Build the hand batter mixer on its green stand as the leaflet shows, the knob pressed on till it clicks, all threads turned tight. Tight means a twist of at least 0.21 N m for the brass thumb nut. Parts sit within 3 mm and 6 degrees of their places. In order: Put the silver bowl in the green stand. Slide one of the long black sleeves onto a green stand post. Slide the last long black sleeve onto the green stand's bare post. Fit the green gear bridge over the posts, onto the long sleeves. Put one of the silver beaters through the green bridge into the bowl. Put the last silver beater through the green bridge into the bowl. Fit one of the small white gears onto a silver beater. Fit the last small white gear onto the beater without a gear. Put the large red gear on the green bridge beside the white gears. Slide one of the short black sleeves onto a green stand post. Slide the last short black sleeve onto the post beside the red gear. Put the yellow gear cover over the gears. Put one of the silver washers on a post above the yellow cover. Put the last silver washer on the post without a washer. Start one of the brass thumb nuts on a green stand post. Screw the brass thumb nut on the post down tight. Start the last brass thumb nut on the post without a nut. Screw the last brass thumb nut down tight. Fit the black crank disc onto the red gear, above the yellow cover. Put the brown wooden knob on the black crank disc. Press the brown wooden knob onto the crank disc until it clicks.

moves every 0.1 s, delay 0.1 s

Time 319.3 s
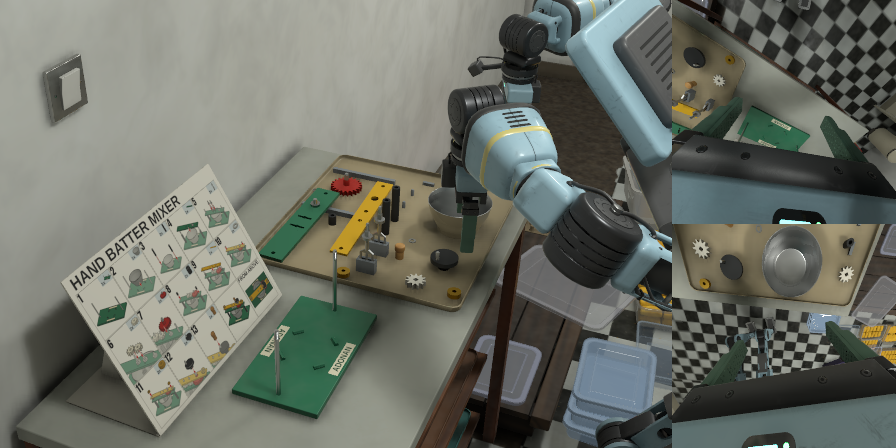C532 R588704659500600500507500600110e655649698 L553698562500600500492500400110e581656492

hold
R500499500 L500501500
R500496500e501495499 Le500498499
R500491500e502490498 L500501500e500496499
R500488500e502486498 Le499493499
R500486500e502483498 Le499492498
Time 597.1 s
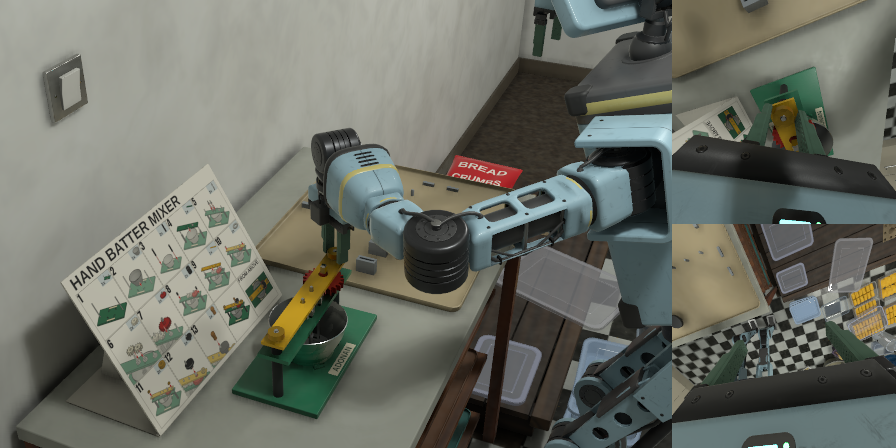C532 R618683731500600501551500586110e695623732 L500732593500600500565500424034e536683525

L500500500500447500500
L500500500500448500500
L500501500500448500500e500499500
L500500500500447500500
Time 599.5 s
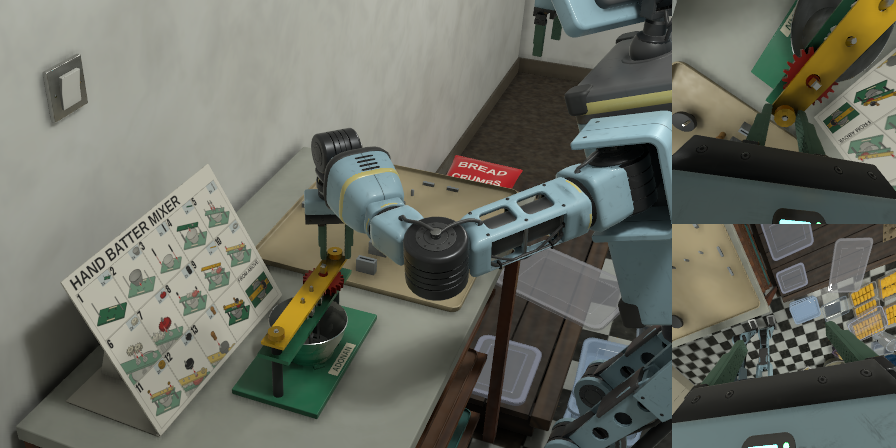C532 R618683731500600501551500586110e695623732 L500732593499600500400499494034e537686525

hold
hold
hold
L501501500500501499500
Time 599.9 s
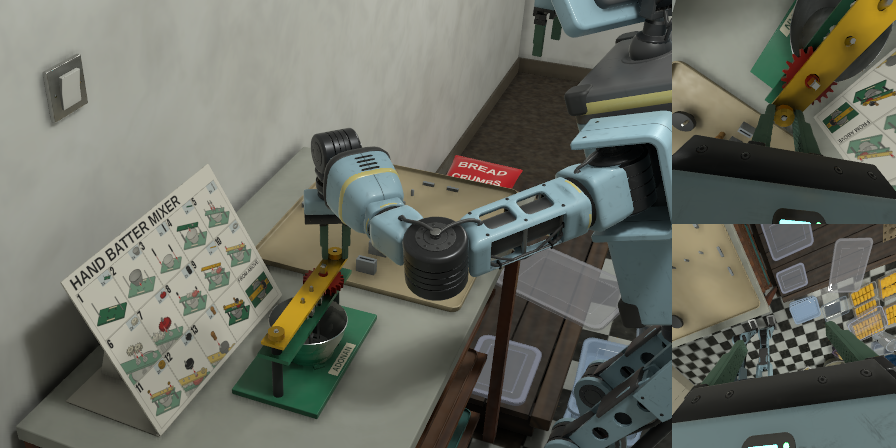C532 R618683731500600501551500586110e695623732 L499732593499600500400499494025e537686525

L501501500500509499500
L501500500500520500500
L501500500500534500500
L501500500500547500500
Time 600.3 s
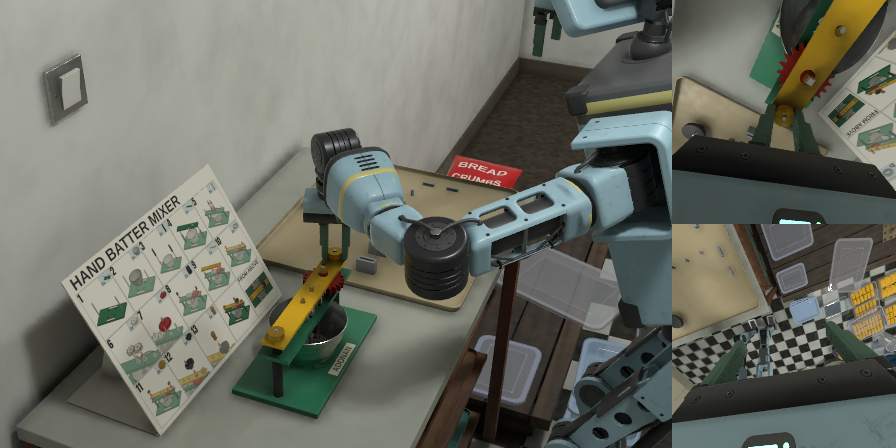C532 R618683731500600501551500586110e695622732 L499732593499600500400499508025e537686525

L501500500500554500500
L501500500500556500500
L501500500500557500500
L501500500500557500500e499495500
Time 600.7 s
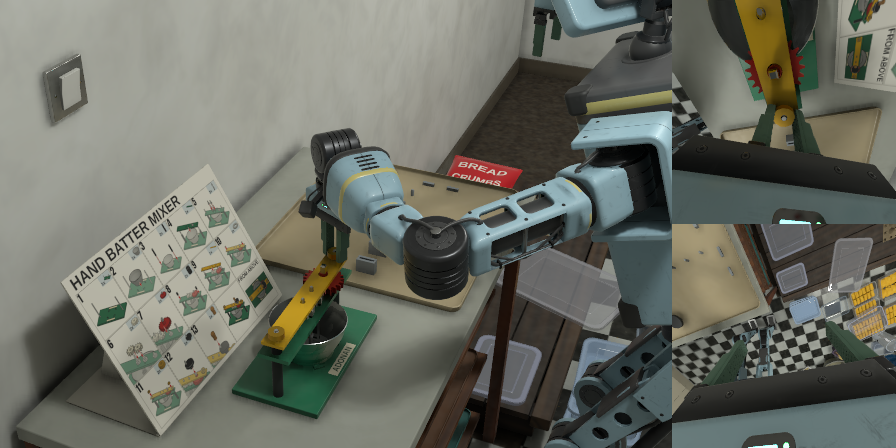C532 R618683731500600501551500586110e695623732 L499732593500600500440499580025e537686525

L501500500500557500500
L501500500500556500500
L501500500500556500500
L501500500500556500500
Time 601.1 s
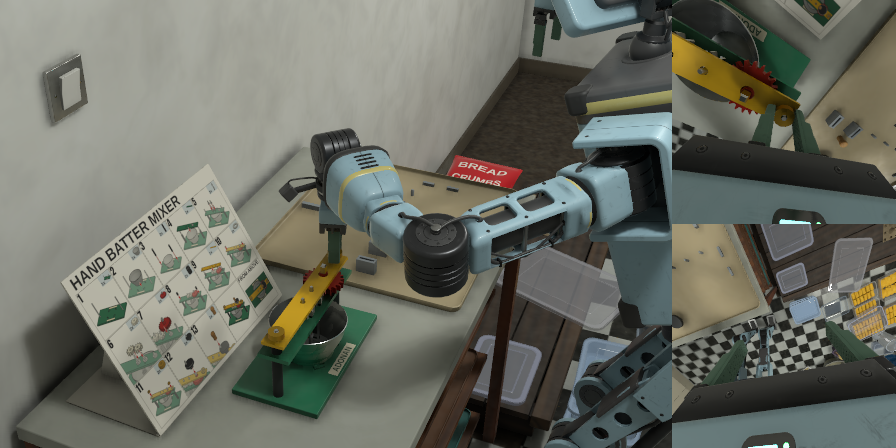C532 R618683731500600501551500586110e695623732 L499732593500600500509500600025e536685525

L501500500500556500500
L501500500500557500500
L501500500500557500500e499495500
L501500500500556500500
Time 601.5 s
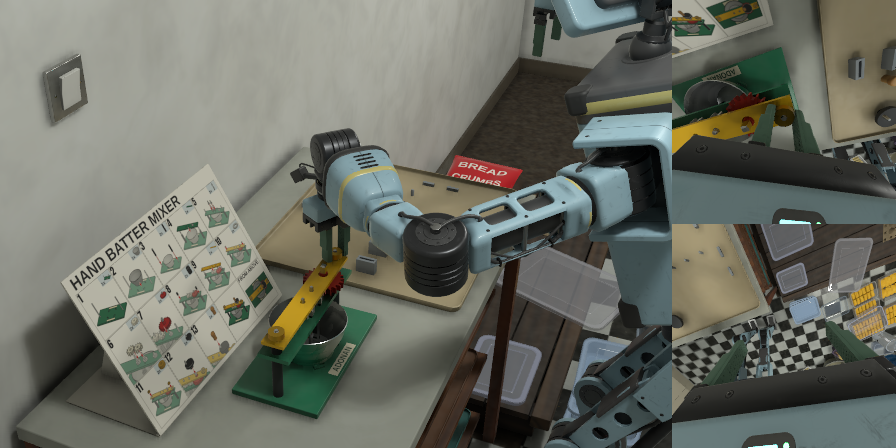C532 R618683731500600501551500586110e695623732 L499732593500600500586500552025e536684525

L501500500500548500500
L501500500500537500500
L501500500500527500500
L501500500500521500500
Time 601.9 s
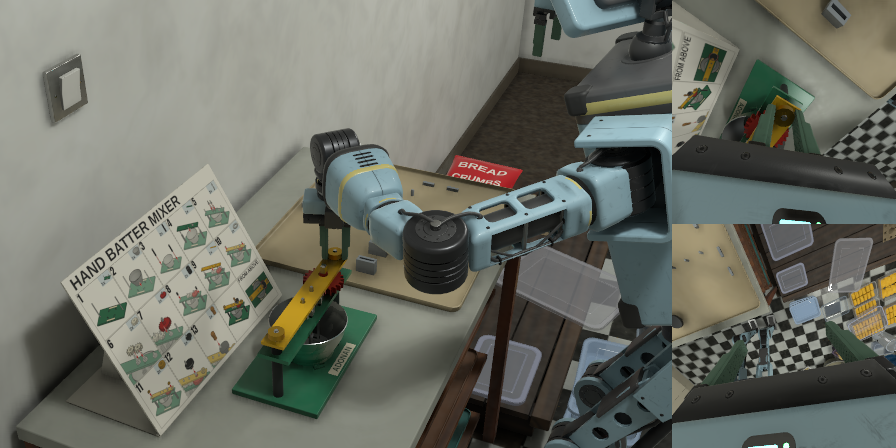C532 R618683731500600501551500586110e695623732 L499732593500600500600500490025e536683525

L501500500500518500500
L501500500500518500500
L501500500500518500500
L501500500500517500500
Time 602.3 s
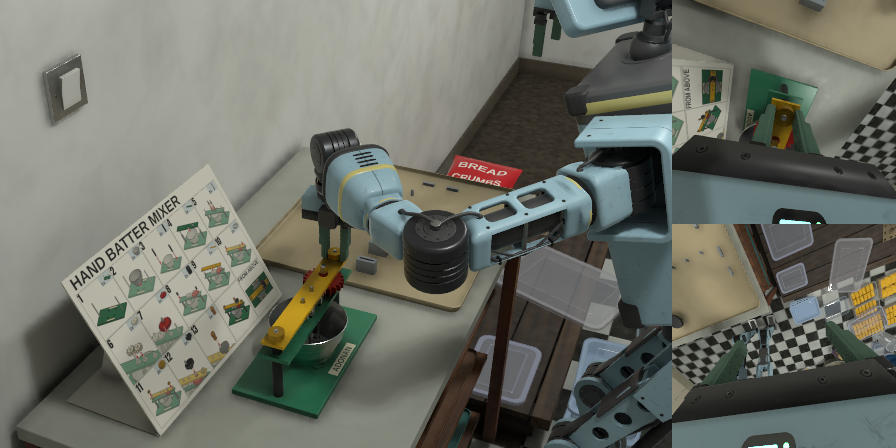C532 R618683731500600501551500586110e695623732 L499732593500600500593500463025e536683525

L501500500500517500500
L501500500500518500500
L501500500500518500500
L501500500500518500500
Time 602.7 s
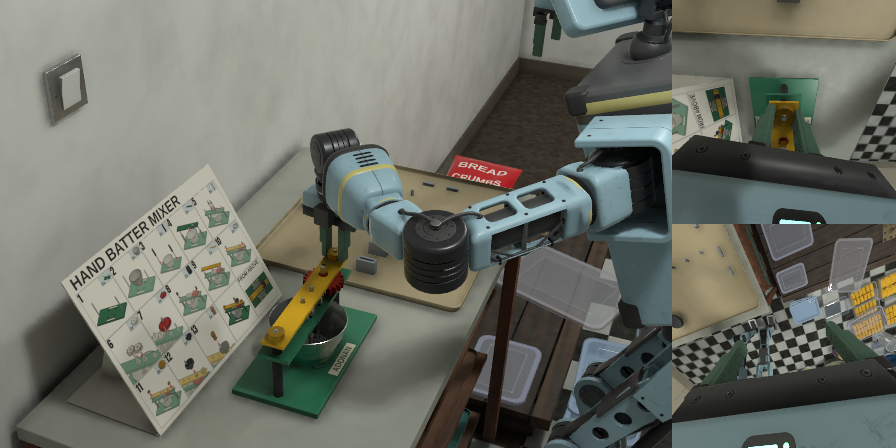C532 R618683731500600501551500586110e695623732 L499732593500600500580500441025e536683525

L501500500500518500500
L501500500500517500500
L501500500500517500500
L501500500500518500500
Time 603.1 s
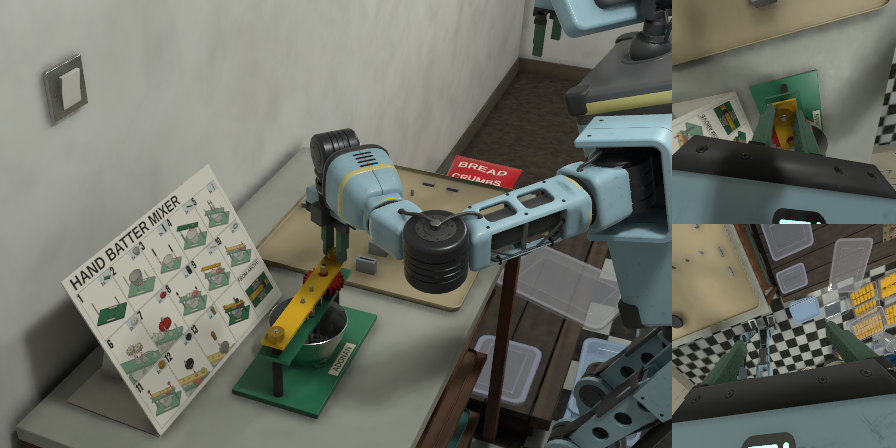C532 R618683731500600501551500586110e695623732 L499732593500600500563500422025e536683525

L501500500500518500500
L501500500500518500500
L501500500500518500500e500496499
L501500500500518500500
